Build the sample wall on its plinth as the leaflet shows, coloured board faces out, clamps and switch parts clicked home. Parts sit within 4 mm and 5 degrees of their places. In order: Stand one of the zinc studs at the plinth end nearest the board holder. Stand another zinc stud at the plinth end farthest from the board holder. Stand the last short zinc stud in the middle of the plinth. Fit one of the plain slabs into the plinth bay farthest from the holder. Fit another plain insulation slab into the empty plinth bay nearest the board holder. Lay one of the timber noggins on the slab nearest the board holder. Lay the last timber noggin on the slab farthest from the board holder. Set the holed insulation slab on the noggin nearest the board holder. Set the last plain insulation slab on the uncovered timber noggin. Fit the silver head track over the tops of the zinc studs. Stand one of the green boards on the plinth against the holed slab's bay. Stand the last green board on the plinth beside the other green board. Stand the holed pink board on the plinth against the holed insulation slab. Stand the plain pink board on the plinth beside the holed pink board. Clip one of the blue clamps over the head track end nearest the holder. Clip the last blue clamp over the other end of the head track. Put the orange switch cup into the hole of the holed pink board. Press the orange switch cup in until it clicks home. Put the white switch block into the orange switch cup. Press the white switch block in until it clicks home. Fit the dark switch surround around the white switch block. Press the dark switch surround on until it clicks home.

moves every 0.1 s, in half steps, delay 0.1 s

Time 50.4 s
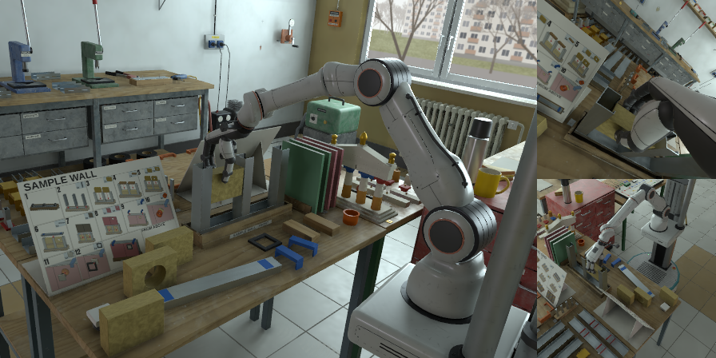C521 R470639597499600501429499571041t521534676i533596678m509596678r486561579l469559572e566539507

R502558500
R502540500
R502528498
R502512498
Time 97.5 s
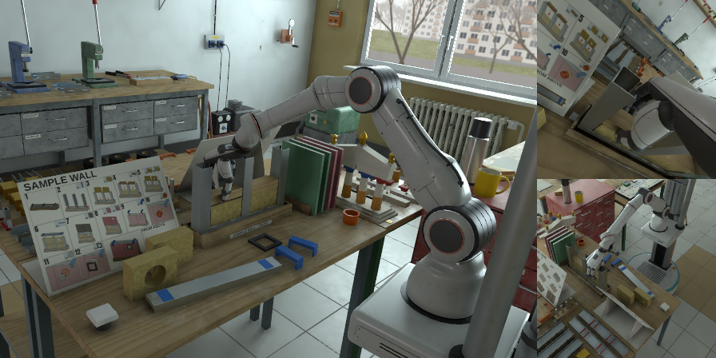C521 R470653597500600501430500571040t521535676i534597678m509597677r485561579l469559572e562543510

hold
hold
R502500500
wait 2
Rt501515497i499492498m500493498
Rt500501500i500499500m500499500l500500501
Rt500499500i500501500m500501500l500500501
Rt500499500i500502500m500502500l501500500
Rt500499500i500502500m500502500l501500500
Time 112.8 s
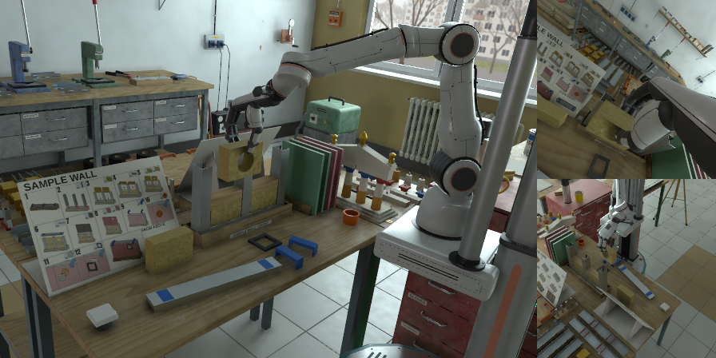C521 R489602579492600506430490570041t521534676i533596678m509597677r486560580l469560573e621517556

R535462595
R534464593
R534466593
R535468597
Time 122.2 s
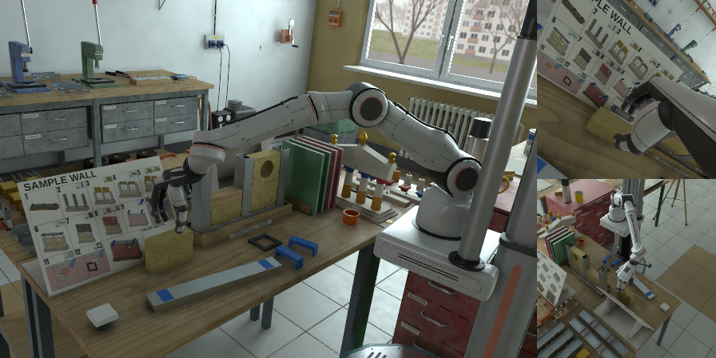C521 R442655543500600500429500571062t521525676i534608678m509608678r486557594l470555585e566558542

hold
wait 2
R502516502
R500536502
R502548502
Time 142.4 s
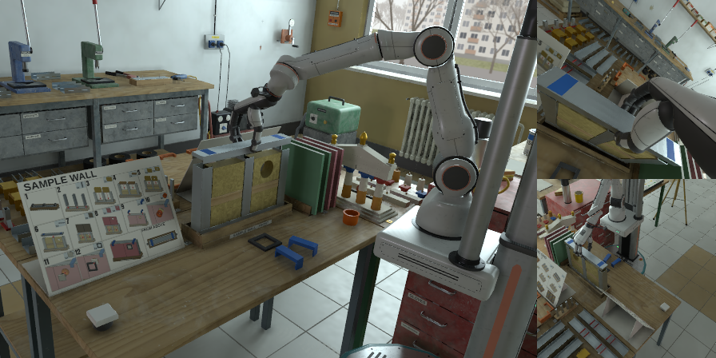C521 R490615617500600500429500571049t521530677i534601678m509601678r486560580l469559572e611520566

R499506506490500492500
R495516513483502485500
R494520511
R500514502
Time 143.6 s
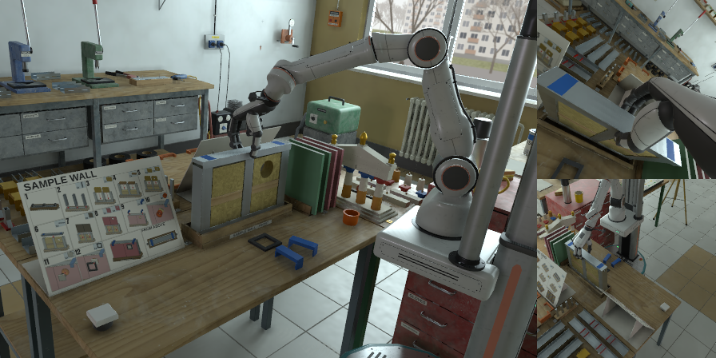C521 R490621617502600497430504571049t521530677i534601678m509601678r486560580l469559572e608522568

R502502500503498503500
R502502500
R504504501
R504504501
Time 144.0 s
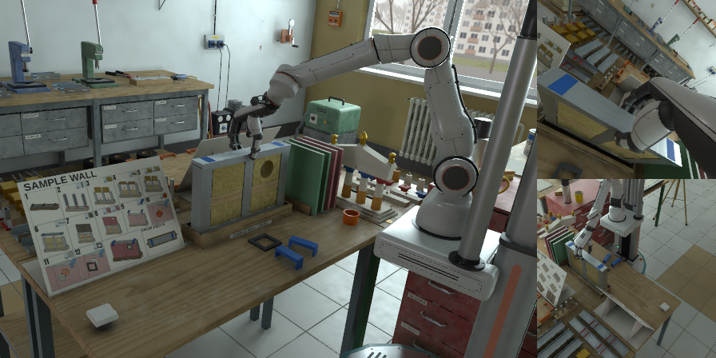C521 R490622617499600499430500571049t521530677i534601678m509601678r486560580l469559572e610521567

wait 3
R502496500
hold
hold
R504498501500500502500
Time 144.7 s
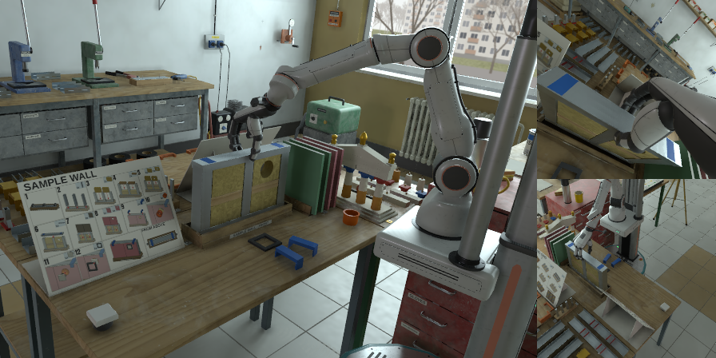C521 R490623617500600499430501571049t521530677i534601678m509601678r486560580l469559572e609521567

R507498503
R507500503498502502500
R504500501
R502500498498500502500
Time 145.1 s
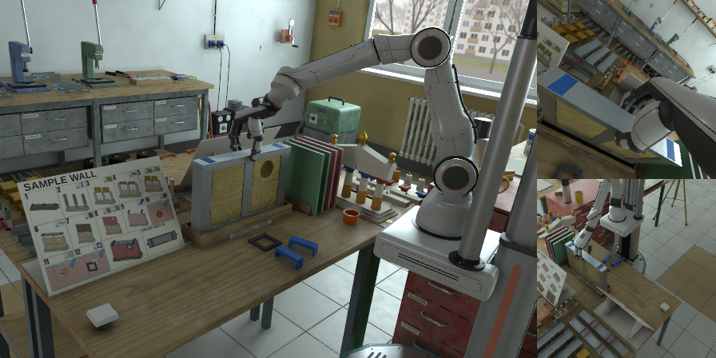C521 R490623618498600498430500572049t521530677i534601678m509601678r486560580l469559572e610521567

R499500496
R499500496502500500500
R502502498
R502504500502500498500
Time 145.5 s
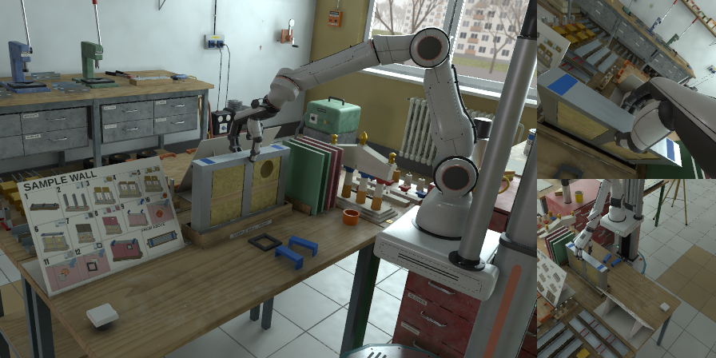C521 R489624617498600499430500571049t521530677i534601678m509601678r486560580l469559572e609521567

R504506501502500498500
hold
hold
hold
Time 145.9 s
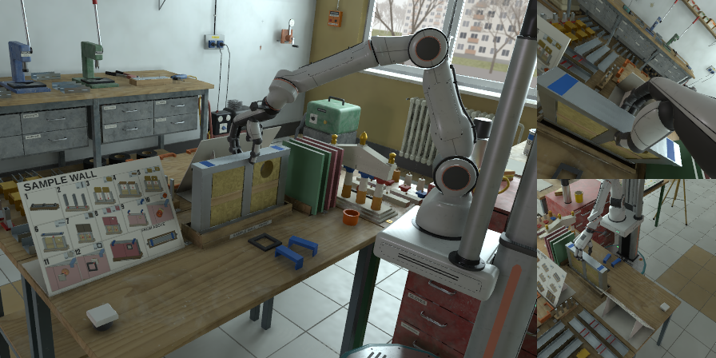C521 R490625617499600500430500572049t521530677i534601678m509601678r486560580l469559572e608522567

R502498500
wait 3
Rt501510499i499495499m500496499
Rt499500500i500499500m500499500
Rt500499500i500501500m500501500
Rt500499500i500502500m500502500
Rt500499500i500502500m500503500
Rt500498500i500503500m500503500
Rt500492500i500509500m500508500r500500504l501498504
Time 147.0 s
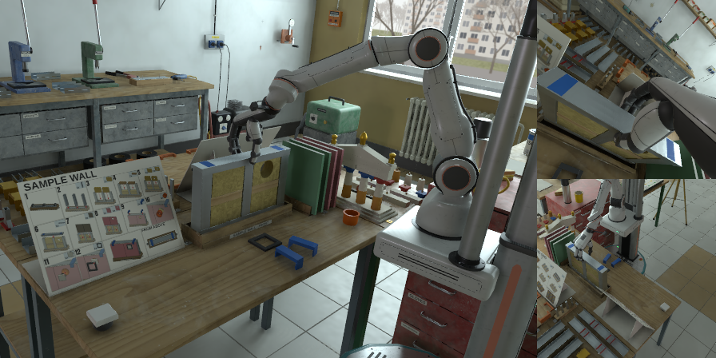C521 R489625617499600500430500572055t521528677i534603678m509604678r486560580l469559572e608522567

Rt500491500i500510500m500509500r500498505l500498504
Rt500493500r500496506l501498508
Rt500498500r500498508l501498506
Rl500500505
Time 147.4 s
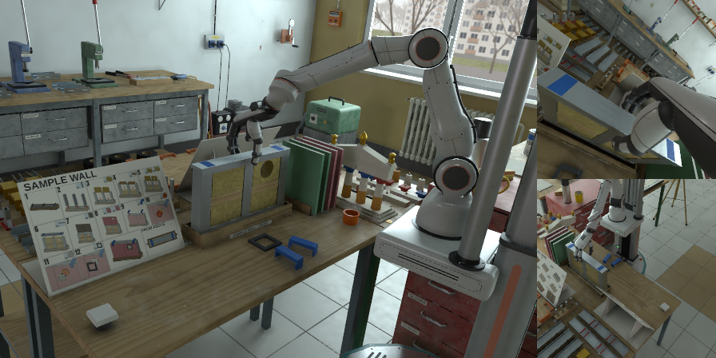C521 R489625617499600500430500572073t521519677i534613678m509613678r486557586l469557579e608522567

Rr500501505l500500502
Rr500500503l500500503
Rr500500503
hold
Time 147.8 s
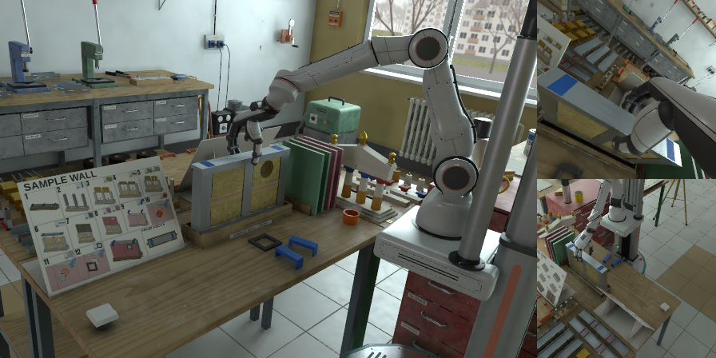C521 R489625617499600500430500572073t521519677i534613678m509614678r486557592l469556583e608522567

hold
R504464499
R506436499
R506446499
hold
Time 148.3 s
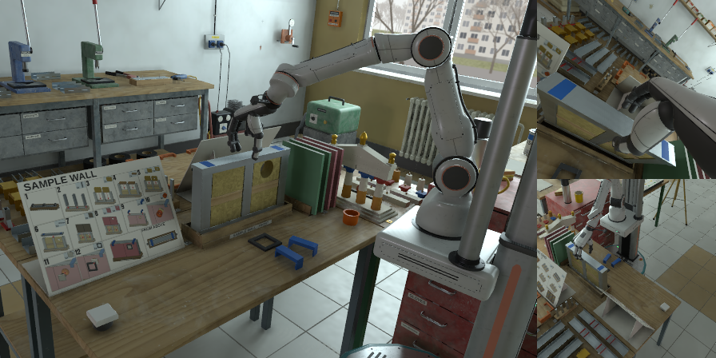C521 R490619617499600500430499571073t521519677i534613678m509614678r486557594l469556584e611521566

hold
hold
hold
R511458512500486500500t500506500i500494500m500494500
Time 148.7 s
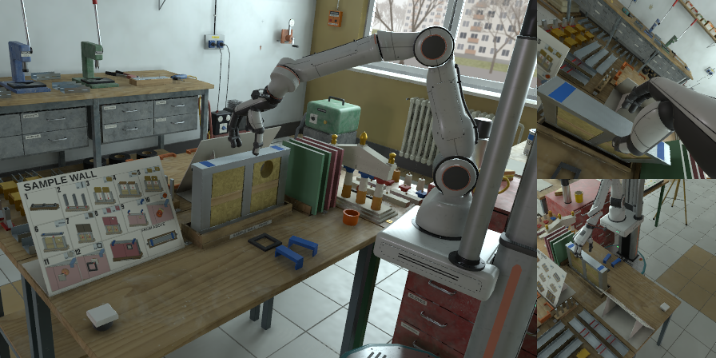C521 R490617617499600500430500571073t521519677i534613678m509614678r486557594l469556584e611520566

R520422526500474500500t500511500i500488500m500489500
R526418537500468500500t500512500i500487500m500488500
R529440541500464500500t500511500i500487500m500488500
R532454546498462500500t500511500i500487500m500488500
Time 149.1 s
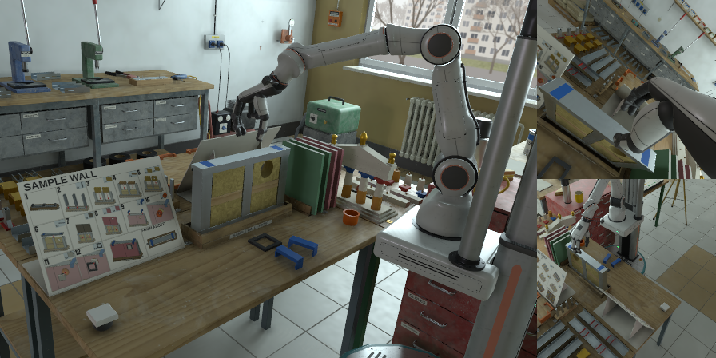C521 R493605621500600500419500559053t521529677i534603678m509604678r486557594l469556584e617519567

R535462550498462500500t500511500i500487500m500488500
R536468556500462500500t500511500i499493500m500490500
R538474555500462500500t500505500i499495500m500495500
R540480555498464500500t500505500m500497500
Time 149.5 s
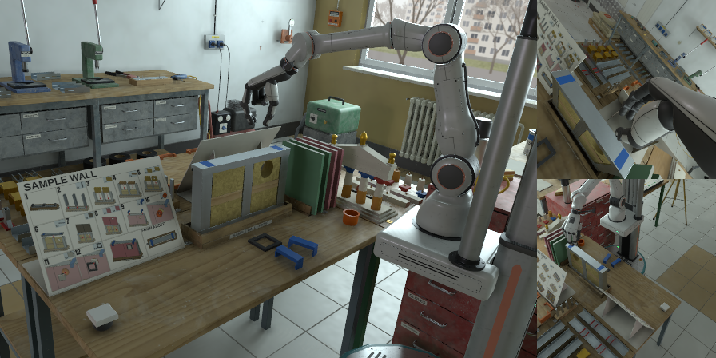C521 R500596632500600500406500533025t521542677i534588678m509589678r486557594l469556584e619518571

R542482554498464500500t500504499i500497499m500498499r500500499l501500500
R546486554500462500500t500503500i500500499m500499500r499500500
R548490553500462500500t500501500r499500500
R552496550498462500500r500500501
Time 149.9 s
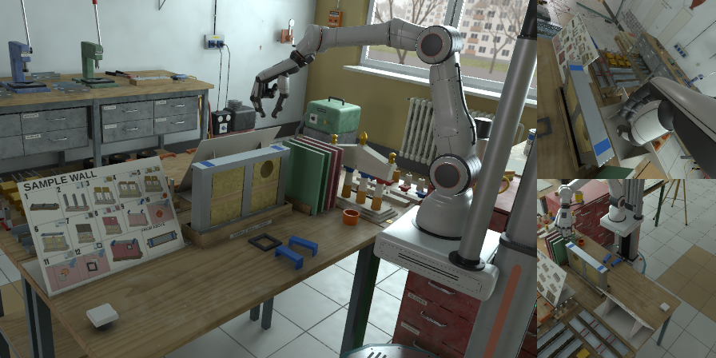C521 R508592644499600500400499505017t521547677i533585678m509586677r486557593l470556584e618520578

R557502545498462498500
R559508538500464498500
R560512534500464498500
R563520527499462496500
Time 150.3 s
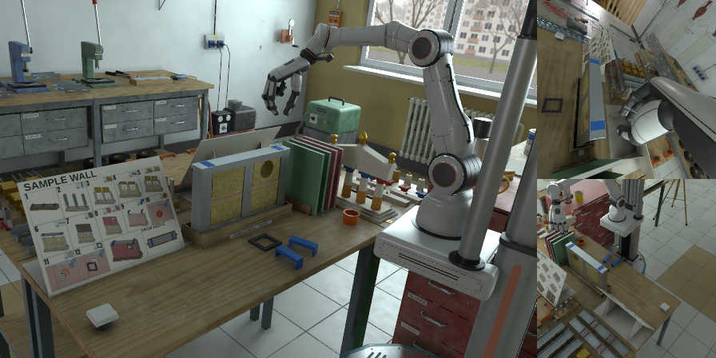C521 R519592654498600500403498476018t521547677i533586678m509586678r486557594l470556584e617524587

R564528521499462496500
R561534518499464496500
R558540514499464496500
R554556513499462496500
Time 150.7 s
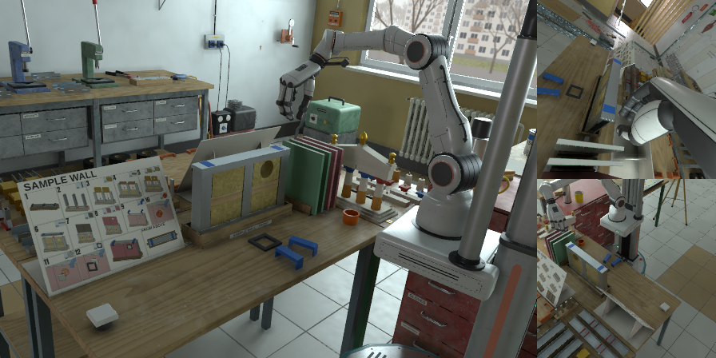C521 R532597660498600500413498450018t521547677i533586678m509586678r486557594l470556584e617527594

R550568512499464496500
R534576507499476496500
R519572502499488496500
R510544498499494496500
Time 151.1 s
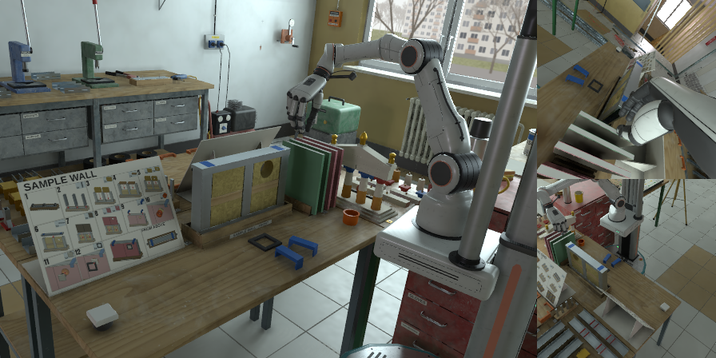C521 R542611663498600500428499431018t521547677i533586678m509586678r486557594l470556584e616531601

hold
R502498498
hold
hold
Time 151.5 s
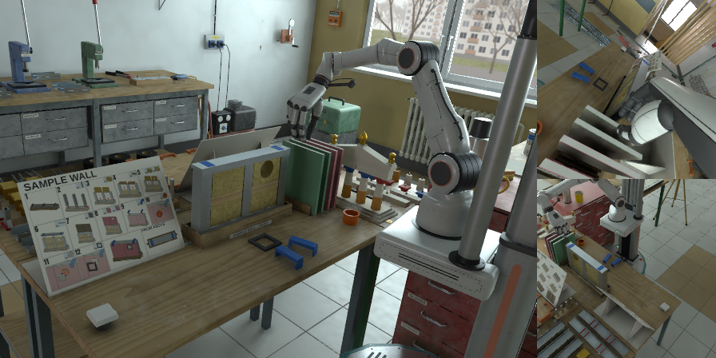C521 R543616663499600500430499429018t521547677i533586678m509586678r486557594l470556584e615533603

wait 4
R502500498
hold
R500498498
hold
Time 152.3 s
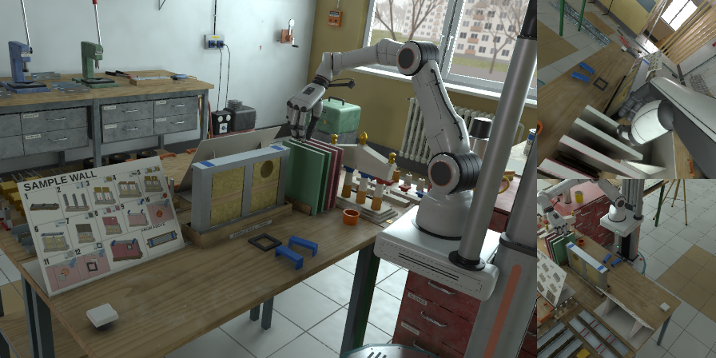C521 R543617663500600500430500429018t521547677i533586678m509586678r486557594l470556584e614533603

R502498498
R502512498
R500532500
R500546500498500500500
R502546500
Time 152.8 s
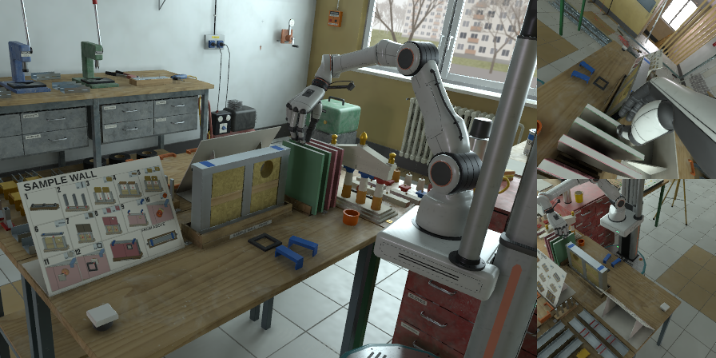C521 R542620663500600500430500429018t521547677i533586678m509586678r486557594l470556584e614533603

R502530500
R502512498
hold
hold
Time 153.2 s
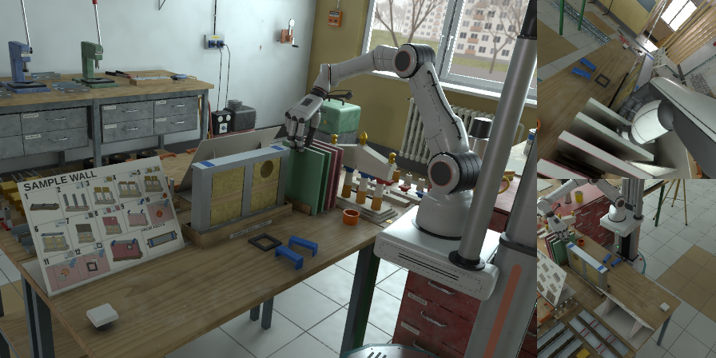C521 R542628663500600499430499429018t521547677i533586678m509586678r486557594l470556584e613535605

hold
Rt500506500i500497501m500495500
hold
Rt500506500i500496500m500495500
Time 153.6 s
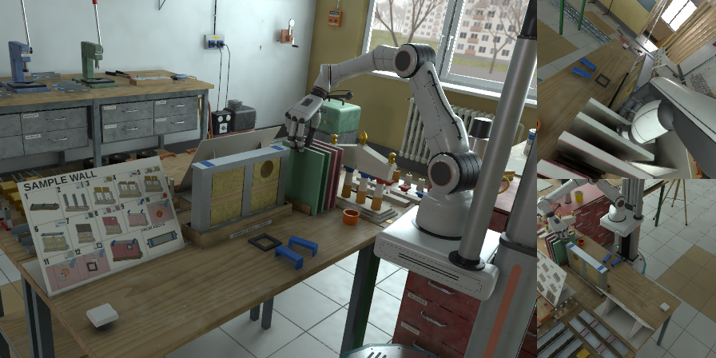C521 R542627663499600499430499429014t521549677i533585678m509584678r486557594l470556584e613535605

Rt500501500i500493500m500499500
Rt500501499
Rt500507498i500498499m500497499r500500499
Rt501518495i499496497m500493497r500500496l500500497
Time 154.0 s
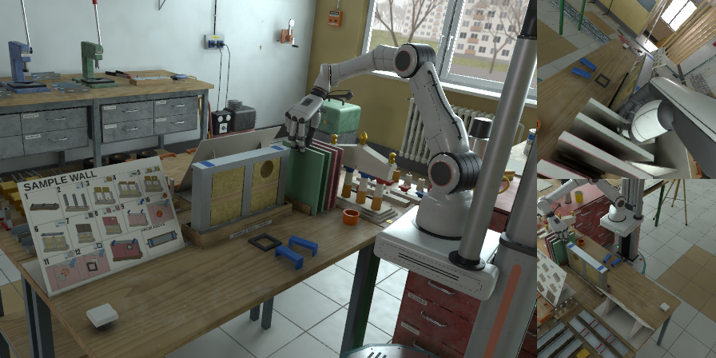C521 R542627663499600499430499429010t521550677i534580679m509582678r486557594l470556584e613535605

Rt502526491i498492495m499490495l501500496
R502484500t503526490i498489495m499488494r500500496
R502462500t503524491i498488496r500500496l501501496
R502432498m499487494r500500496
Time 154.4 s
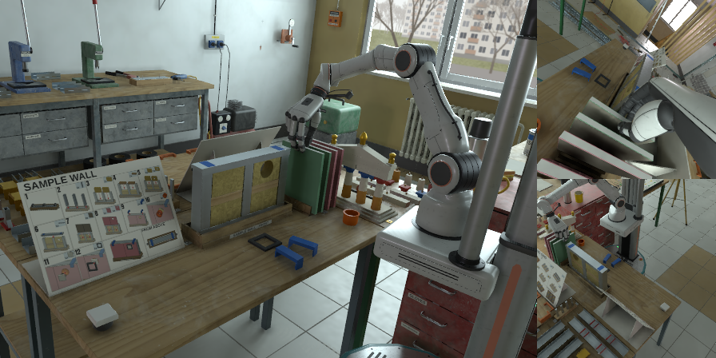C521 R542626663499600499430499429007t521554677i534582678m509582678r486557590l470556581e613535605

R502406498r500501496l501501497
R500392500r500501496l500501497
R500388498
R498388498r500501496l500501497
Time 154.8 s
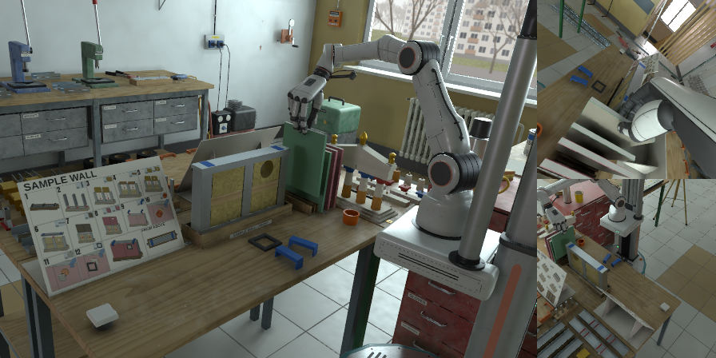C521 R542606663499600499430499429007t522554677i534582678m509582678r486558585l470558576e615532602

R496388499
R496392501r499501497l500501497
R494392501
R492394502500504500500r499502498
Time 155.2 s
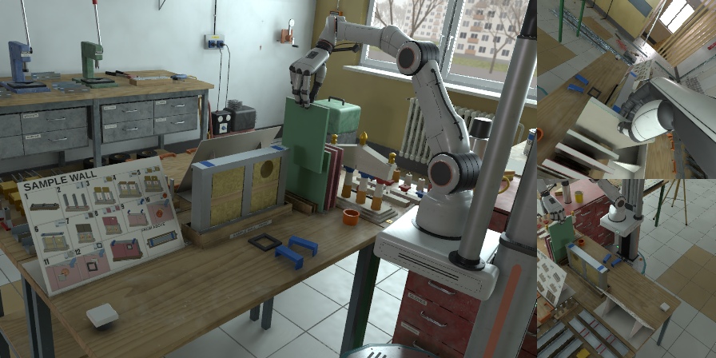C521 R542582663499600500430499429007t522554677i534582678m509582678r486558581l469559573e615532602

R488396501500508500500
R488406501500516500500
R488428502500528500500
R488444502500534500500
